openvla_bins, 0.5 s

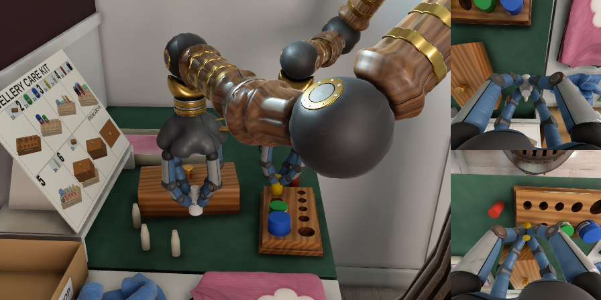R 126 59 1178, -11 89 45, -73 23 -64, 12, tips 0 -15 179, 17 0 179, 0 16 179, -15 0 179. L -61 89 993, 2 90 44, 67 32 -67, 22, tips 0 21 178, 21 0 179, 0 -21 179, -21 0 178. Base. Camera 652, -1 -90 -44

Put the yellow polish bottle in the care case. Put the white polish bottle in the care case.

128 130 129 128 128 128 0 129 128 128 128 128 128 128 128 128 128 128 128 128 128 128 128 128 128 10 128 128 128 128 128 128 128 128 128 128 128 128 128 128 128
